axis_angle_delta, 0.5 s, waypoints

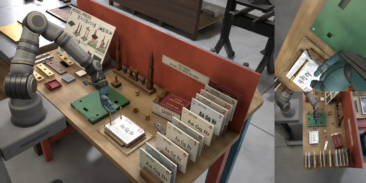R 350 -208 956, -14 -99 -7, 2 6 -100, 10, tips 13 28 104, 17 48 104, -1 52 104. Base. Camera -235 -949 1765, 56 57 -60, 72 -69 3

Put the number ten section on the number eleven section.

position: 4.2 -4.1 6.8; rotation: 0.11 -0.99 0.02 22.0; gripper: 0.9; thumb: 0.0 0.0 0.1; index: 0.1 0.1 0.1; middle: 0.3 -0.1 0.0
base: 0.0 0.0 0.0
